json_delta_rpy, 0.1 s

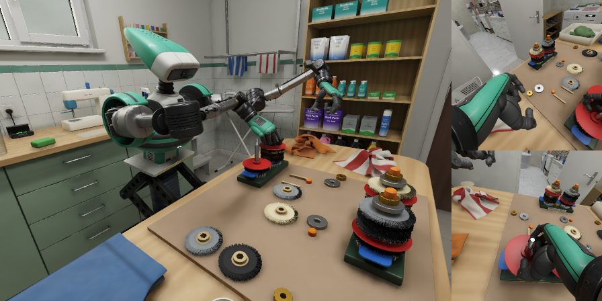R 486 122 118, 19 37 -91, 90 -44 1, 24, tips 16 20 107, 16 74 108, 6 43 71, -10 41 60, -21 40 55. L 645 222 230, -23 -36 -91, -83 55 -1, 24, tips 16 -20 107, 16 -74 108, 6 -43 74, -10 -40 66, -21 -39 60. Base. Camera 734 -709 413, -46 82 -35, 88 48 -3

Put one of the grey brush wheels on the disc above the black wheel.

{"right": {"position": {"x": 0.1, "y": -1.1, "z": 13.1}, "ring": {"ring_x": 0.0, "ring_y": -0.4, "ring_z": 1.1}}, "left": {"grip": 0.25}}
